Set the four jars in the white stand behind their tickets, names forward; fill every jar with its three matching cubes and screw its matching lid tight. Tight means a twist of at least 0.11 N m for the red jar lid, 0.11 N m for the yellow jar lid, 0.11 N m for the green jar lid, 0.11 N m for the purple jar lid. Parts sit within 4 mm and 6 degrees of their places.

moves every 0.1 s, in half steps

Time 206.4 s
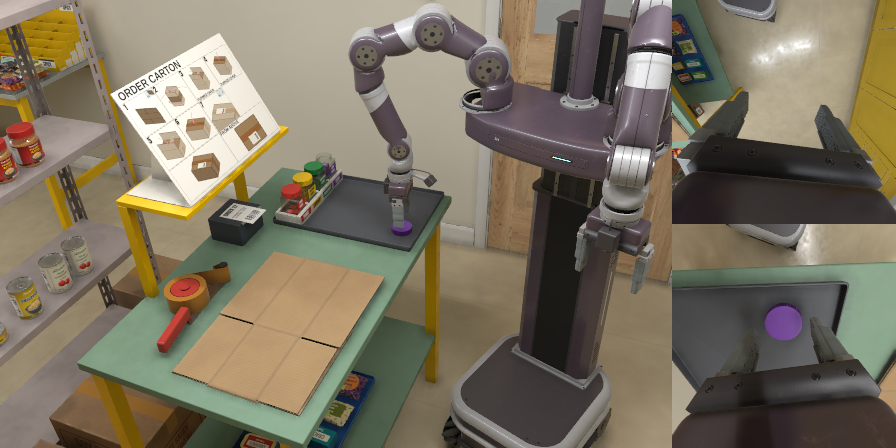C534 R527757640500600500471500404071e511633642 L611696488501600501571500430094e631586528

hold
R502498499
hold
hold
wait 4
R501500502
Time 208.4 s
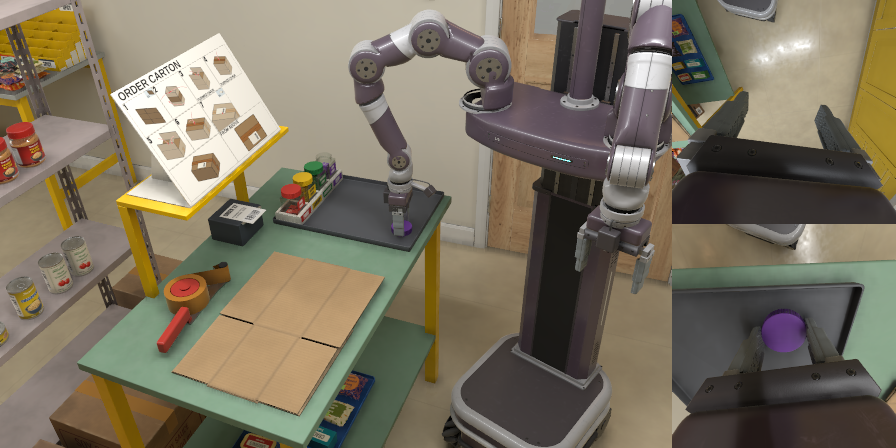C534 R527766641500600499470499404058e510641643 L611696488500600501571500430094e631586528

R501480502502500499490
R498458507502502499500
R485452523500508500500
R469458543500512500500
R453464564500518500500
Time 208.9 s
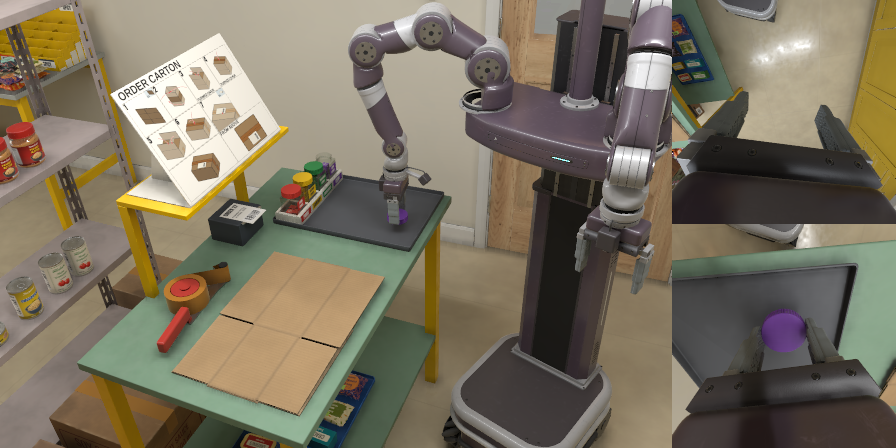C534 R523757646500600500466500406058e512631648 L611696488501600501571500430094e631586528

R444468578500522500500
R439470584500524500500
R438468585502522499500
R438468585502512499500
R439468582500498500500
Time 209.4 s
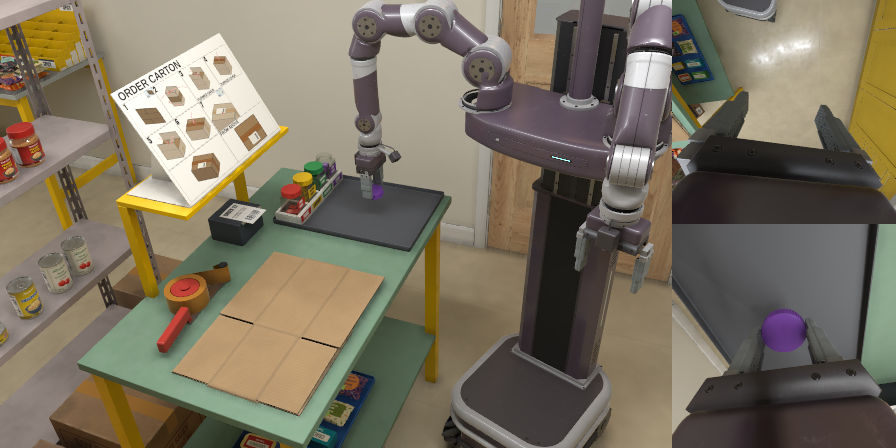C534 R507748668501600500449500414058e516622664 L611696489501600501571500430094e631586528

R439470584501468502500
R443470583501438502500
R453474569500418500500
R459478558501404502500
R465482549501398502500
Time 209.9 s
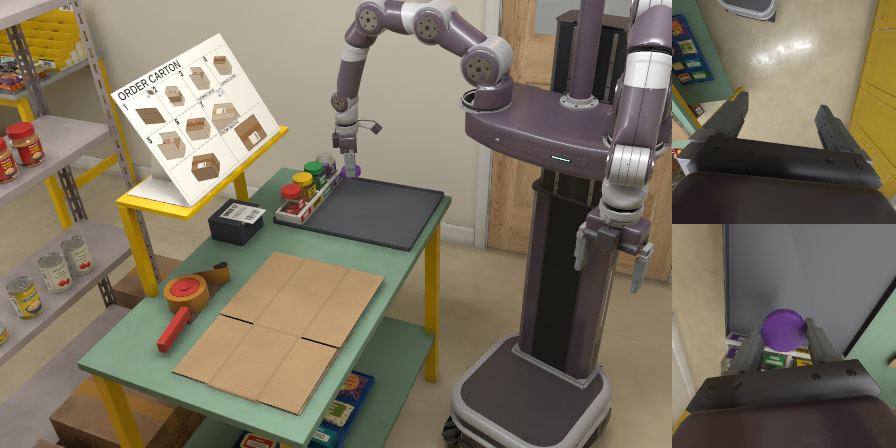C534 R493741689500600499508499400058e519622672 L611696489501600501571500430094e631586528

R466482547501398502500
R468482546501398502500
R469484548501398502500
R469488548501398502500
R468492546501398502500
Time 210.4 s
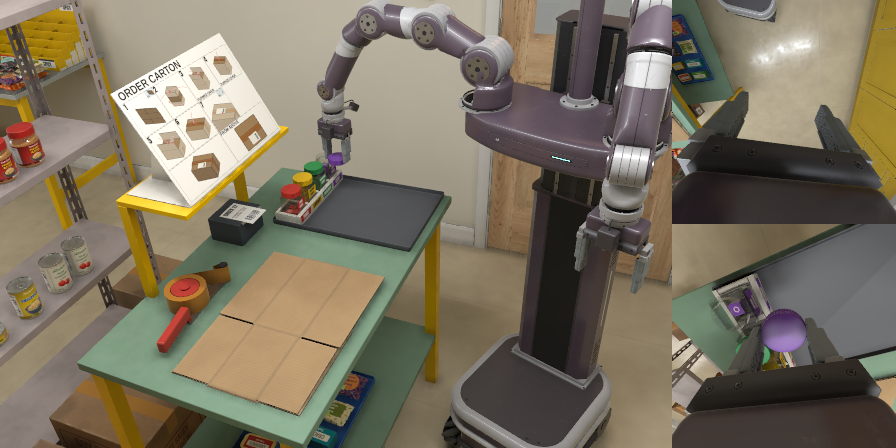C534 R483737702500600499587500451058e519626677 L611696489501600501571500430094e631586528

R468496546501398502500
R468500546501400502500
R469506543501404502500
R472508540501412502500
R481508530501434502500
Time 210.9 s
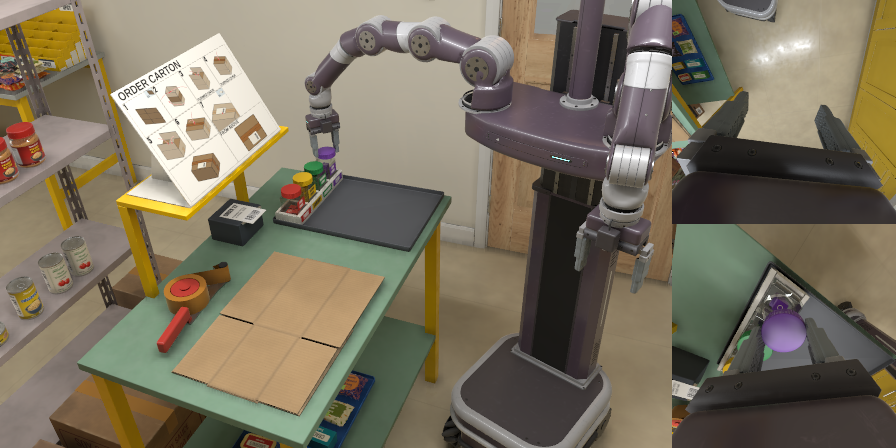C534 R474738714500600500591500541058e518639681 L611696489501600501571500430094e631586528

R488506519501456502500
R495502508500478500500
hold
hold
R504498499501500502500
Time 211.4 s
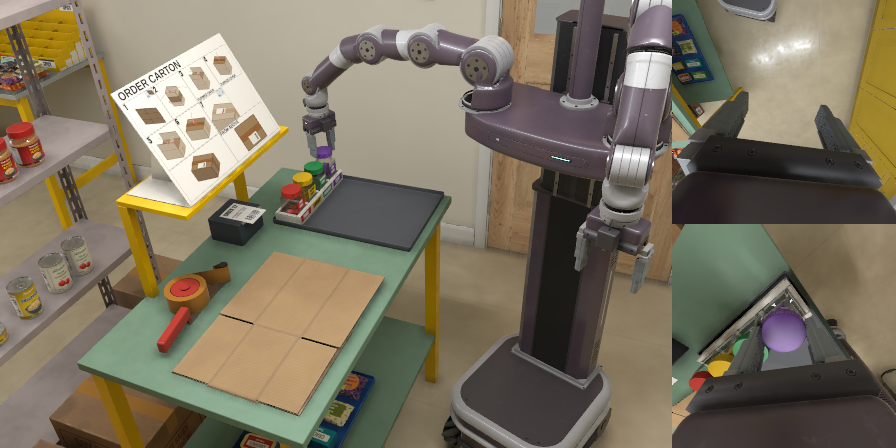C534 R472739717500600500581500558058e518644681 L611696489501600501571500430094e631586528

hold
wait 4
R502496499
hold
hold
hold
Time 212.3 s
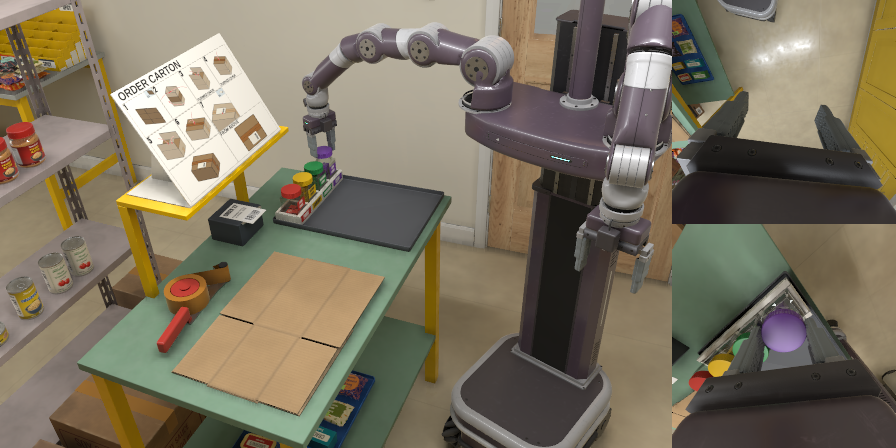C534 R472738717500600500581500559058e518643681 L611696489501600501571500430094e631586528

R502510499500500500506
R502522499e498516501 Le496494495
R504522499500508500500
R504516499500518500500
R502510499500540500500
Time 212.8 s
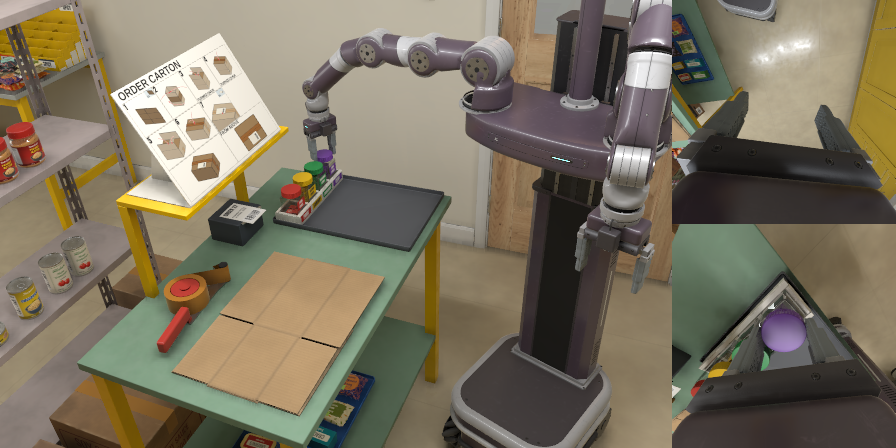C534 R472742717500600500587500550058e518647682 L611696488500600501571500430094e631586527

R502512499500564500500
R502512499500586500500
R502512499500602500500
R502512499500608500500
R502510499500610500500
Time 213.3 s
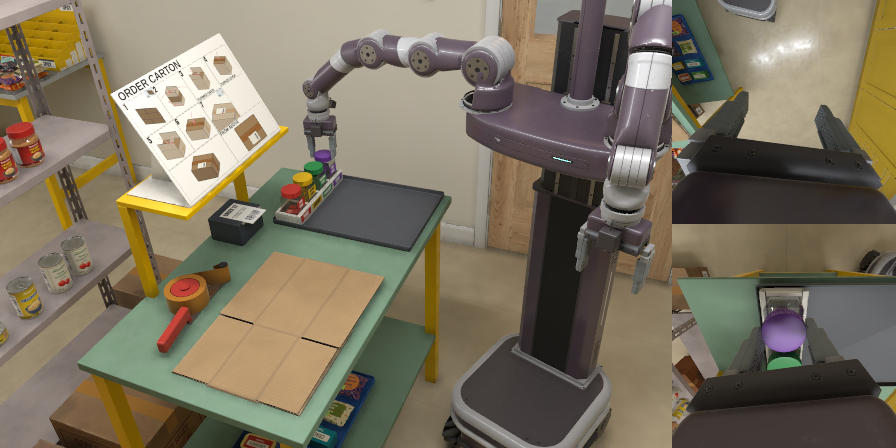C534 R472742717500600500593500464058e518647682 L611696488500600501571500430094e631586527

R502510499502610499500
R502510499502610499500
R502510499500610500500
R502510499500610500500
R502510499502610499500
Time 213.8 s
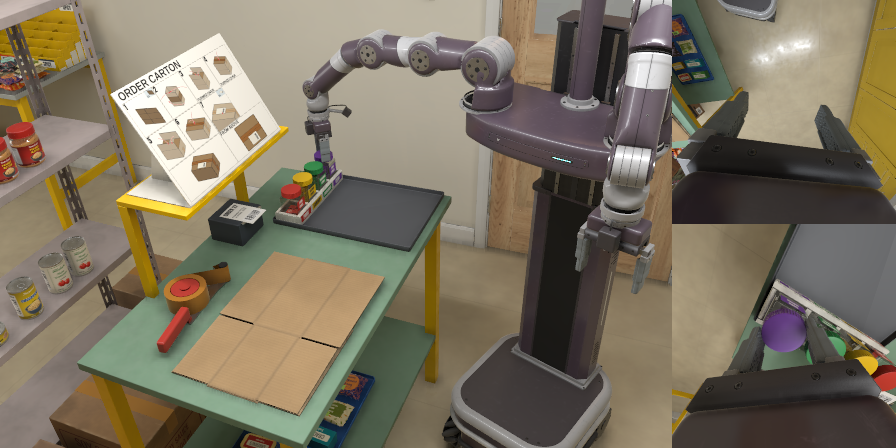C534 R472742717500600500515500401058e518648682 L611696488500600501571500430094e631586527

R502510499502610499500
R502510499502610499500
R502510499502610499500
R502510499502610499500
R502510499502612499500
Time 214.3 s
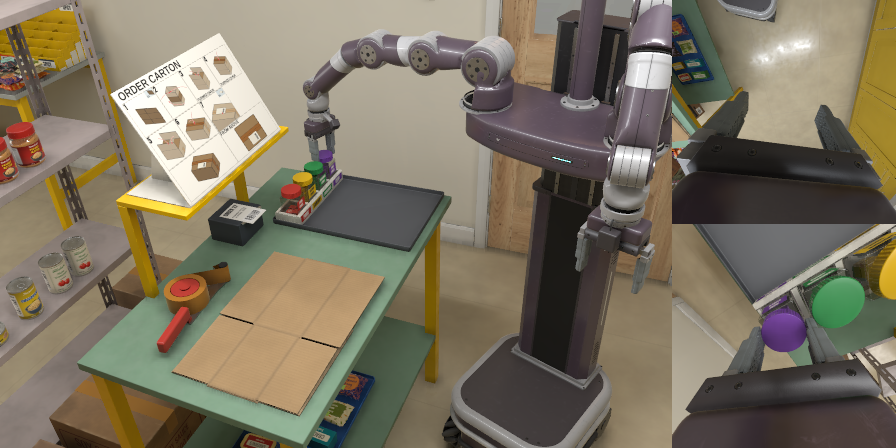C534 R472742717499600500422499437058e518647682 L611696488500600501571500430094e631586528

R502510499502612499500
R502510499501610497500
R502510499501608497500
R504510499502610499500
R504510499500610500500
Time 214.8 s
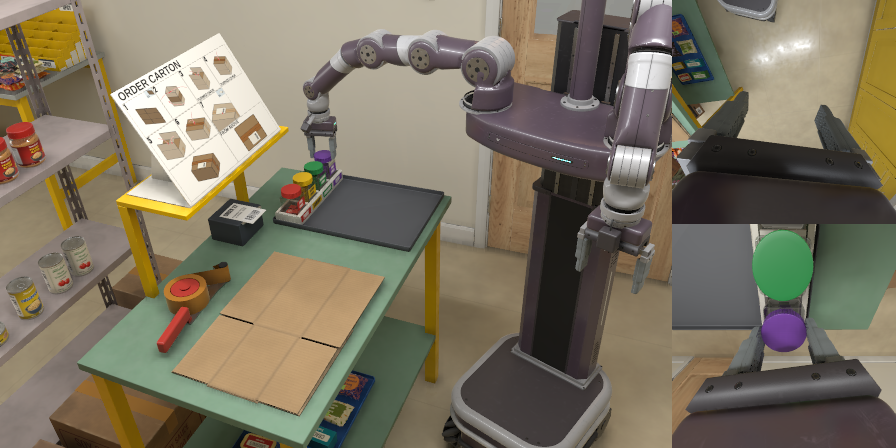C534 R472742717499600501404499526058e518647682 L611696488500600501571500430094e631586528

R502510499499610498500
R502510499499602498500
R504510499500588500500
R504508499500566500500
R502508499499544498500
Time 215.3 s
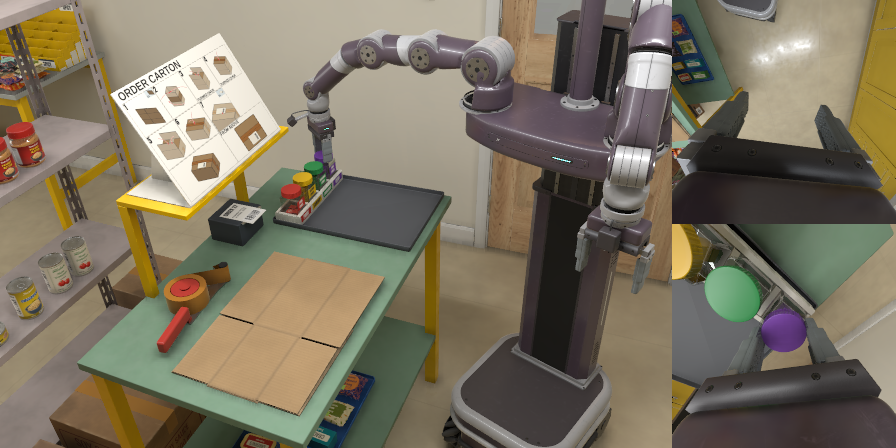C534 R472743717500600500461500592058e518648682 L611696488500600501571500430094e631586528

R502508499499522498500
hold
R504508499500502500500
hold
hold
